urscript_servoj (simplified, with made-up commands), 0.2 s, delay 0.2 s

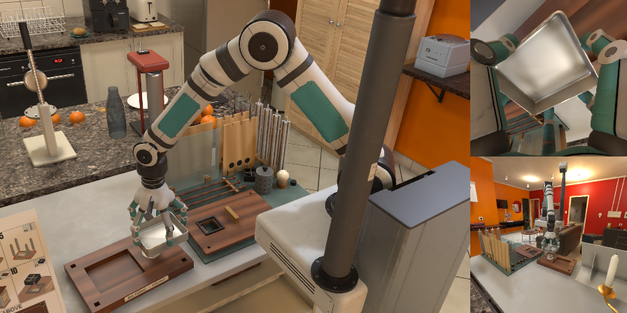R joints -43 36 108 0 36 38, 436 346 132, 0 -1 -100, 100 8 0, 107, tips 0 -72 147, 68 -23 147, 32 46 146, -32 46 147, -70 -23 147. Torso joints 860. Base. Camera -428 679 935, 70 -47 -53, -53 -84 5
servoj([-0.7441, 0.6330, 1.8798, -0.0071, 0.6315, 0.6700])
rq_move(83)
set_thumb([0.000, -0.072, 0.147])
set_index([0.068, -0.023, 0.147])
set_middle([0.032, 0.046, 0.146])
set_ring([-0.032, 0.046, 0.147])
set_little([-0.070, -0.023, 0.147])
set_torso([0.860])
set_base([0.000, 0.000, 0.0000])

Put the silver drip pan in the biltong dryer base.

servoj([-0.8603, 0.8109, 1.5933, 0.0079, 0.7380, 0.7583])
rq_move(107)
set_thumb([0.000, -0.051, 0.147])
set_index([0.042, -0.015, 0.146])
set_middle([0.033, 0.024, 0.143])
set_ring([-0.032, 0.023, 0.143])
set_little([-0.043, -0.014, 0.147])
